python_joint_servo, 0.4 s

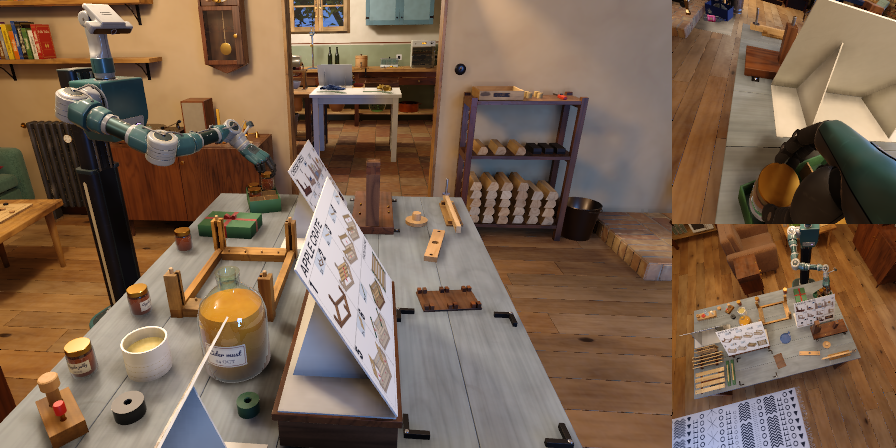R joints 67 -6 -87 80 27 -76 103, 536 273 118, 5 34 -94, 99 -13 0, 42, tips 15 17 124, 24 74 125, 6 75 126, -10 43 56, -22 42 51. Torso joints 689. Base. Camera 1496 -1245 656, -36 84 -40, 92 39 -1
arm.servo_j([1.170, -0.101, -1.517, 1.392, 0.474, -1.331, 1.803])
arm.gripper.move(0.042)
arm.move_thumb(0.015, 0.017, 0.124)
arm.move_index(0.024, 0.074, 0.125)
arm.move_middle(0.006, 0.075, 0.126)
arm.move_ring(-0.010, 0.043, 0.056)
arm.move_little(-0.022, 0.042, 0.051)
torso.move(0.689)
base.move(0.000, 0.000, 0.000)

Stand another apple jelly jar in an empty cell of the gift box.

arm.servo_j([1.151, -0.101, -1.527, 1.380, 0.457, -1.315, 1.809])
arm.gripper.move(0.027)
arm.move_thumb(0.017, 0.038, 0.120)
arm.move_index(0.023, 0.064, 0.123)
arm.move_middle(0.006, 0.064, 0.123)
arm.move_little(-0.021, 0.042, 0.051)
